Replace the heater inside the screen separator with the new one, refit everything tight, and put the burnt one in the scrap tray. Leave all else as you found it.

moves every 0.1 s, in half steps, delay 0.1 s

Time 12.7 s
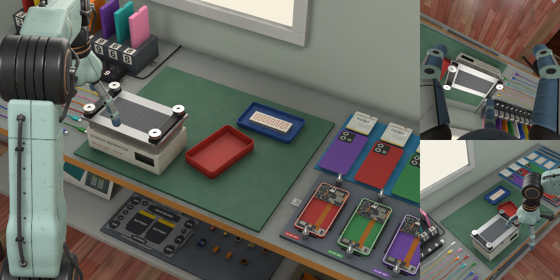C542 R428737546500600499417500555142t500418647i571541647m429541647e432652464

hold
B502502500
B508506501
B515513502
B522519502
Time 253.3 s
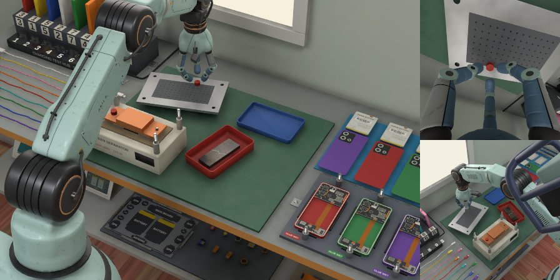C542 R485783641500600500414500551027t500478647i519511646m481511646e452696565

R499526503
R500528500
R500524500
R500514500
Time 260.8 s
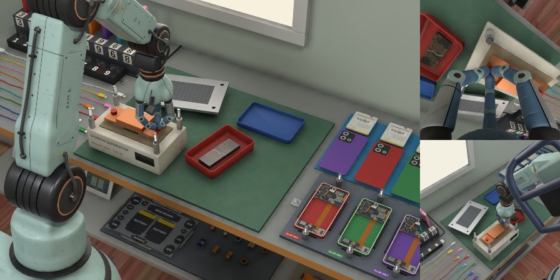C542 R462774576500600500414500551003t500491645i509504646m491505646e433652520

Rt500502498i493496496m507496496
R502508499t500503498i492496495m508496495
R502512499i491495495m509495495
R502516499t500504498i490495494m510495494
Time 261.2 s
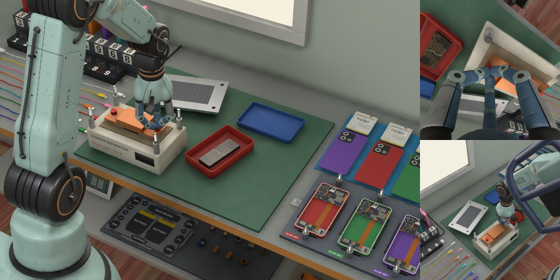C542 R462774576500600500414500551002t500492644i508504645m491505645e434652521

R504522498t500505498i489494494m511494494
R504526498t500506497i488494493m512494493
R504530498t500507497i486493493m513493493
R504532498t500508496i485492492m514492492
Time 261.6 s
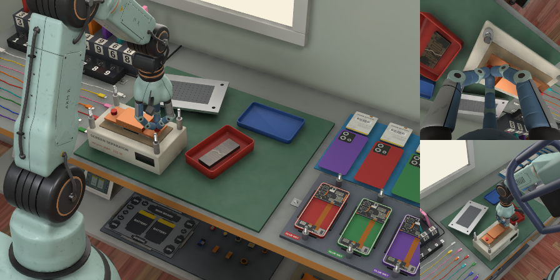C542 R462774576500600501414500551002t500492644i509505645m491505645e434652521

hold
Rt500509495i483491490m516491490
hold
Rt500511494i482490489m518490489
Ri481489488m519489488
Rt500512493i480489487m520489487
R504526498t500510494i482490489m517490489
R504514498t500500499i493497496m506496496
R504494498t500489502i506504501m493504501
R504470498t500485503i511507502m489507502
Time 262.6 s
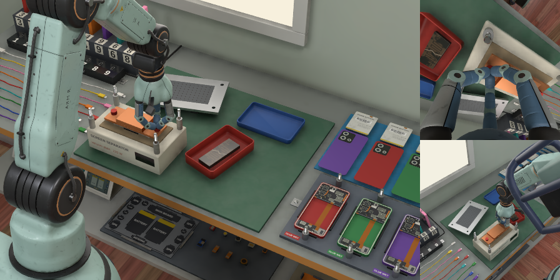C542 R462774576500600500414500551003t500492644i509505645m491505645e433652520

R502448499t500486503i513508502m487507502
R499442498t500493501i509505502m492505502
R500448500i503502501
R500462500
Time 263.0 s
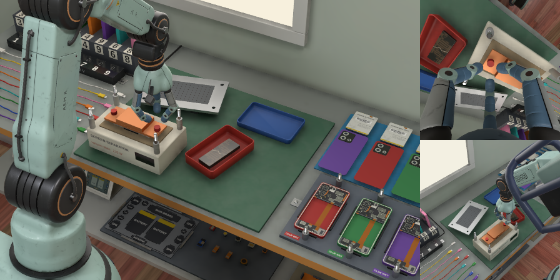C542 R462763576500600500414500551030t500477647i520512647m480512647e430649514

R501476502
hold
hold
hold
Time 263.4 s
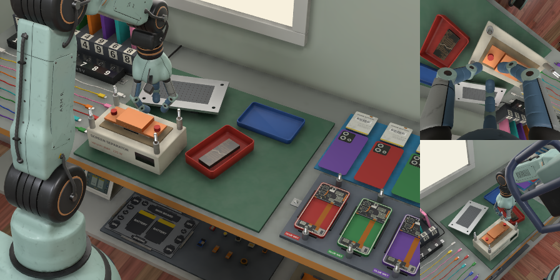C542 R462759576500600500414500551030t500477647i520512647m480512647e429649512

hold
Ri501500500
Rt500487503i512507503m489506503
Rt500457503i537521503m463521503
Rt500431491i561535491m439535491
Rt500432480i563537479m436537479
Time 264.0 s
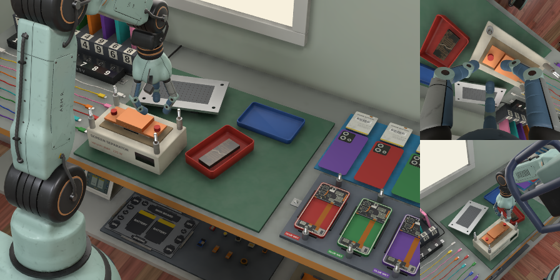C542 R462759576500600500414500551078t500452651i540523651m460523651e429649512

Rt500453477i545526477m455526477
hold
hold
hold
